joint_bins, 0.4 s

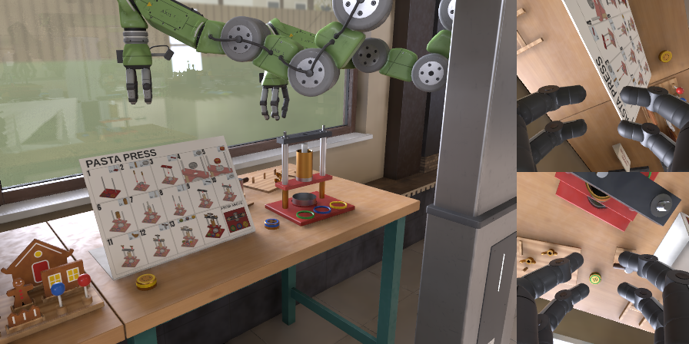R joints -29 21 73 16 125 142 38, 539 59 307, -1 0 -100, -43 90 1, 34, tips 18 -26 147, 18 24 147, -18 23 147, -18 -23 146. L joints 34 35 67 13 65 -155 7, 532 511 383, -1 2 -100, -91 42 1, 29, tips 19 23 131, 18 -23 131, -18 -23 131, -18 23 130. Torso joints 835. Base. Camera -498 914 509, 77 -58 -28, -61 -80 -2

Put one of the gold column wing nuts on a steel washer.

128 132 123 128 129 127 129 43 128 137 127 128 122 127 128 122 127 128 134 127 128 131 122 129 126 130 127 60 128 128 128 128 128 128 128 128 128 128 128 128 128 133 130 128
